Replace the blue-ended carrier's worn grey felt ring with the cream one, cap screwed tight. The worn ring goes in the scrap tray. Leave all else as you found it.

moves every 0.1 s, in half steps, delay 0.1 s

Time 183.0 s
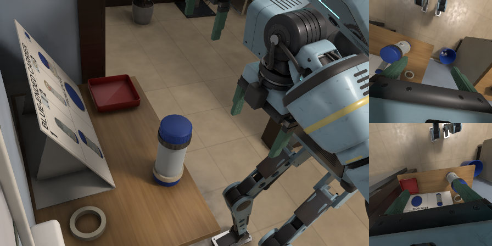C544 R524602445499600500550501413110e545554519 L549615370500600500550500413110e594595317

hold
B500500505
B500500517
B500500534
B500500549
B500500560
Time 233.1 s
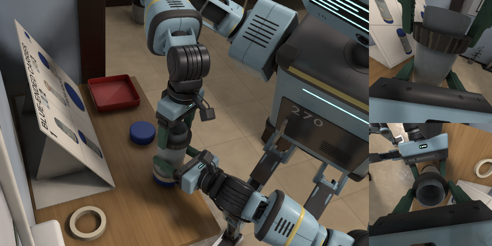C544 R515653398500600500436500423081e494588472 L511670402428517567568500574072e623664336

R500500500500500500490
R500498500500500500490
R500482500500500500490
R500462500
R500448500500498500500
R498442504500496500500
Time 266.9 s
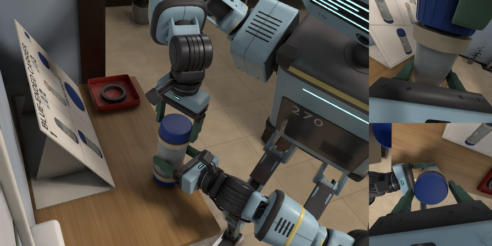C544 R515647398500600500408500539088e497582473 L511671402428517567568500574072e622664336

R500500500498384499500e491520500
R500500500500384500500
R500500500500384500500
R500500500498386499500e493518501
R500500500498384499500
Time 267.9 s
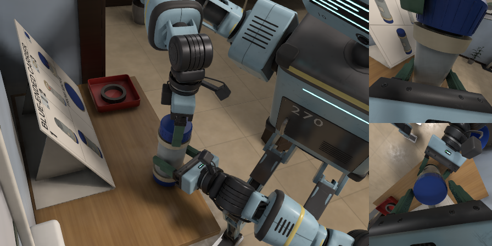C544 R515647398500600500511500401088e494589472 L511671402428517567568500574072e622664336

R502502501500384500500
R500500500498384499500
R500500500498384499500
R500500500500392500500e495514498
R500500500500434500500
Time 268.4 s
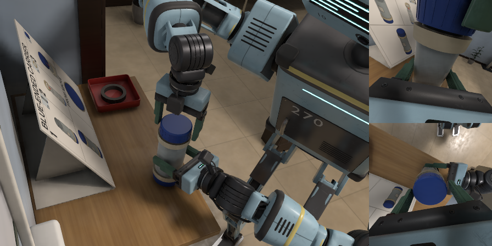C544 R515647398500600500593500464088e493592473 L511671402428517567568500574072e622664336

R500500500500476500500
R500500500
hold
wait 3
R500502500
hold
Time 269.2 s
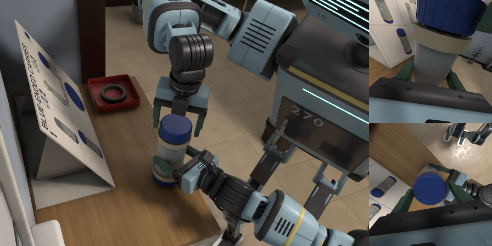C544 R515647398500600500599500483088e492594472 L511671402428517567568500574072e623664336

hold
hold
R500500500500500500460
R500500500500500500460
R500500500500500500460
R500500500500500500490
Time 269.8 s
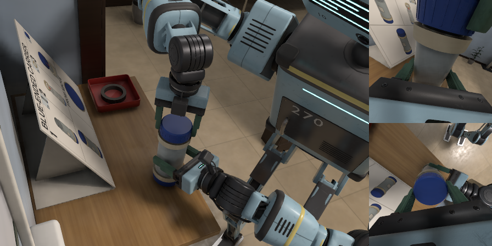C544 R515647398500600500599500483075e492594472 L511670402428517567568500573072e623664336

R500500500500524500490
R500500500500568500490
R500500500500600500500
R500500500500608500500e504490502
R500500500500608500500
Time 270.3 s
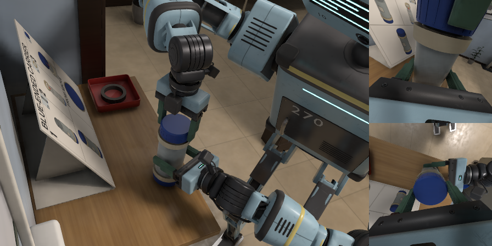C544 R515647398500600500575500434075e493592472 L511671402428517567568500573072e623664336

R500500500500608500500e503494499
R500500500502608501500
R500500500501610498500
R502500501501610498500e504490500
R502500501502610501500
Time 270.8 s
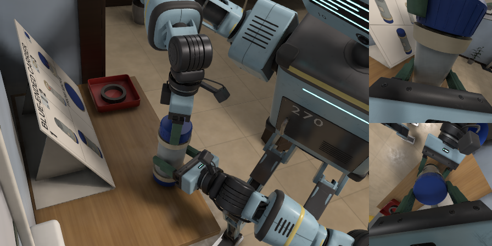C544 R515647398500600500482499402075e494589473 L511670402428517567568500573072e623664336

R502500501503608499500
R500500500501608498500e504490500
R500500500501610498500
R502500501501610498500
R502500501501608498500e507486499
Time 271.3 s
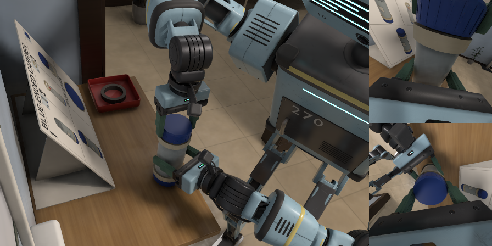C544 R515647398499600500403499474075e496585473 L511670402428517567568500573072e622664336

R502500501501610498500
R500500500501610498500e505488498
R501500498501610498500
R501500498501608498500
R503500499501610498500
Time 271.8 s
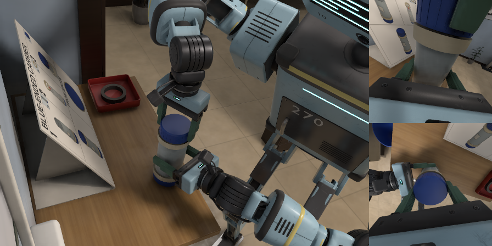C544 R515648398499600500422499563075e497581473 L511670402428517567568500573072e622664336

R500500500499610497500e508486501
R500500500499608497500
R500500500501610498500
R501500498500610500500e512480497
R501500498500610500500
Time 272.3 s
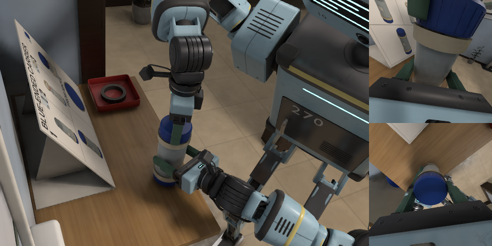C544 R515648398499600500514500599075e501575472 L511671402428518567568500573072e622663336

R500500500500608500500
R500500500500610500500e517474497
R500500500500610500500
R500500500500586500500e525466494
R500500500500542500500
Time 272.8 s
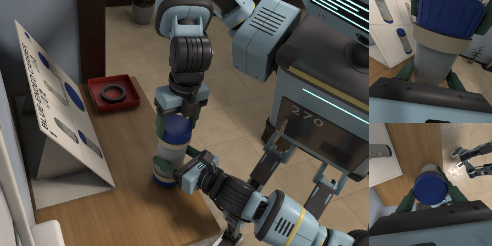C544 R515648398500600500591500541075e505569471 L511671402428517567568500573072e623664336

hold
hold
R500500500500490500513
R500500500500474500500
R500500500500440500500
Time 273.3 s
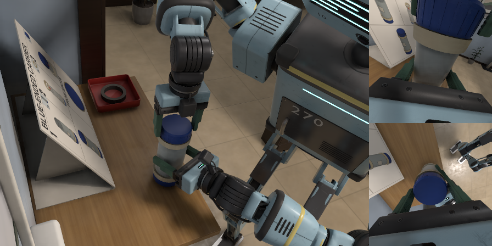C544 R515648398500600500592500540088e507567470 L511671402428517567568500574072e622664336

R500500500498408499500
R500500500498394499500
R500500500500392500500e478532505
R500500500500392500500
R500500500500390500500
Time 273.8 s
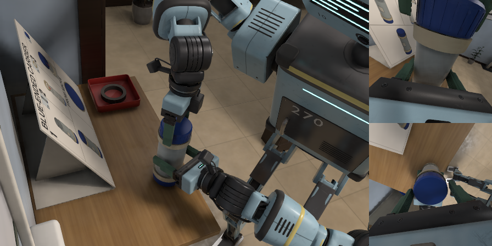C544 R515648398500600500521500598088e502574472 L511671402428517567568500574072e622664336

R500500500500390500500
R500500500500390500500e483528503
R500500500498392499500
R500502500498390499500
R500500500500392500500
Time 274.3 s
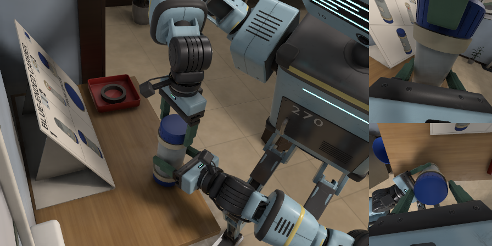C544 R515648398500600500434500575088e499579472 L511671402428517567568500574072e622664336

R502500501500390500500
R500500500498390499500e489522504
R500500500498392499500
R500500500500392500500
R500500500500398500500e493516501
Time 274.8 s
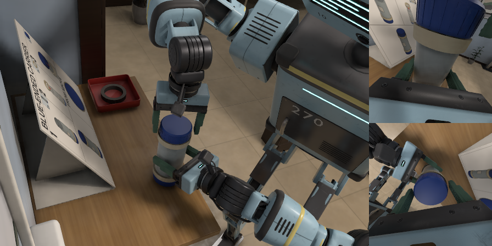C544 R515648398500600500402500482088e496584473 L511671402428517567568500574072e623664336

R500500500498438499500
R500500500500480500500
R500500500
R500500500500500500500
hold
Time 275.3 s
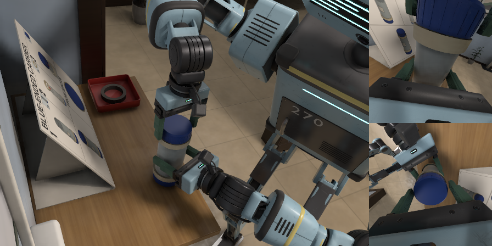C544 R515648398500600500416500446088e495586473 L511670402428517567568500574072e622664336

R500500500500500500460
R500500500500500500460
R500500500500500500460
R500500500500500500490
R500500500500508500490
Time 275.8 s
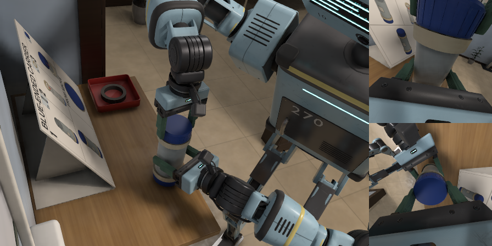C544 R515648398500600500416500446074e495586473 L511671402428517567568500574072e622664336

R500500500500546500490
R500500500500586500500
R500500500500602500500e506486501
R500500500500604500500
R502500501502606501500e505488498
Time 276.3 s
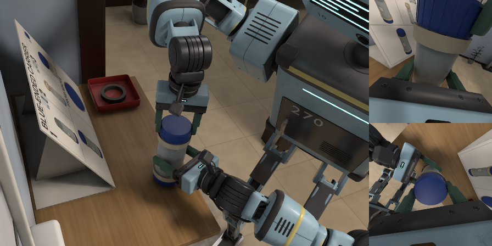C544 R515648398500600500400500507074e497584473 L511671402428517567568500573072e622664336

R502500501502608501500
R500500500501606498500
R500500500501608498500
R500500500502608501500e511480496
R500500500502606501500
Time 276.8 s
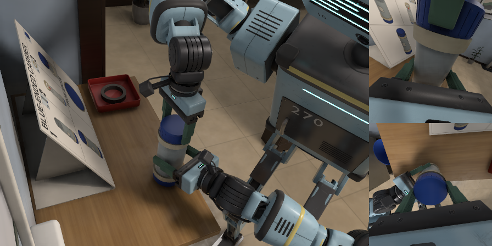C544 R515648398500600500462500592074e499578472 L511670402428517567568500573072e623664336

R500500500500606500500
R500500500500606500500e513478495
R502500501503594499500
R500500500503578499500
R500500500503560499500
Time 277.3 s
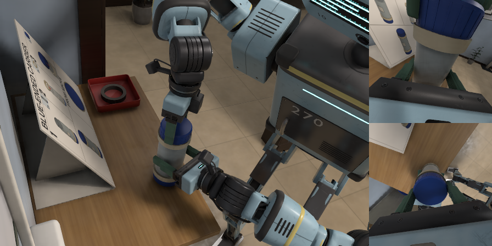C544 R515648398500600499543501590074e502573472 L511670402428517567568500573072e623664336

R502500501501548498500
R502500501501534498500
R500500500501526498500e502498496
R498500499502518501500
hold
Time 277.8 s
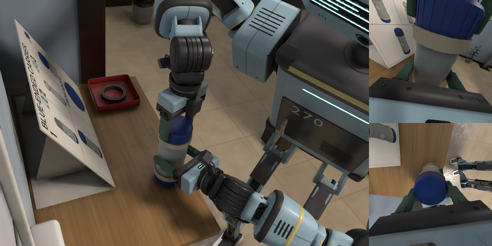C544 R515648398500600500571500571074e504570471 L511670402430517569570500572071e622665337

hold
R498500499500506500526 L497500497499494502533
hold
hold
hold
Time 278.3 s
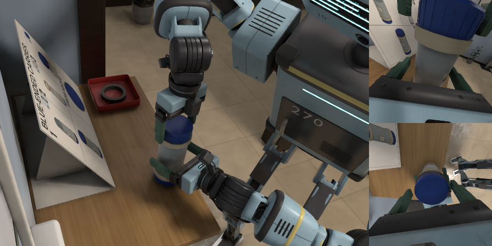C544 R515648398500600500572500569100e504570471 L511670402428517567568500573103e623665336

R500496500 L502502496
R500474500 L519496482
R500446500 L540490463
R503420499 L561486442
R503408499500500500500e517482516 L571484433
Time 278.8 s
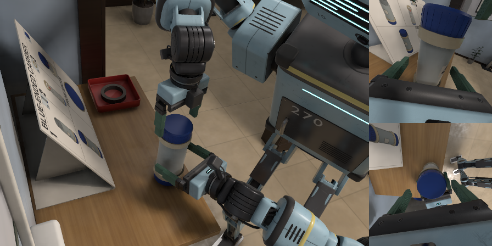C544 R515640398500600500573500569100e506568472 L517669396427517567568500574104e627664332

R501422498 L560486444
R497444501 L543490462
R497470501 L522496481
L507498494
hold
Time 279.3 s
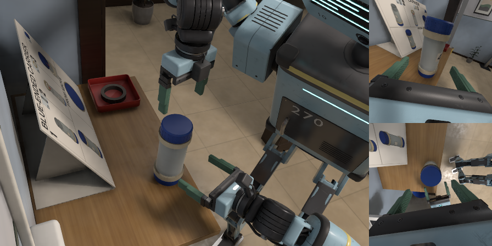C544 R515624398500600500573500569100e510564475 L529666385427517567568501574104e642664323

hold
hold
hold
hold
hold
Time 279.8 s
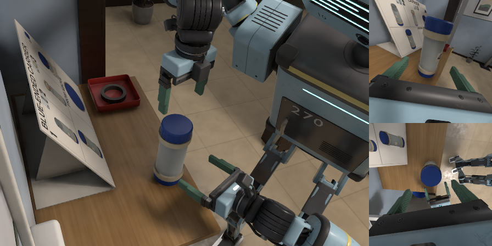C544 R515624398500600500573500569100e510564475 L529666385428517567568500573104e642664323

hold
hold
hold
hold
hold
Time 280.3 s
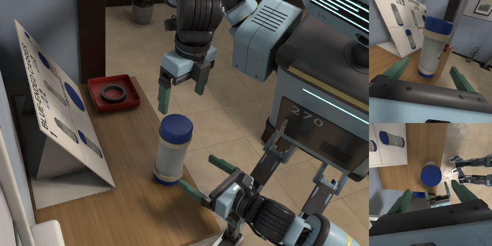C544 R515625398500600500573500569100e510564475 L529666385428517567568500573104e642664323

done
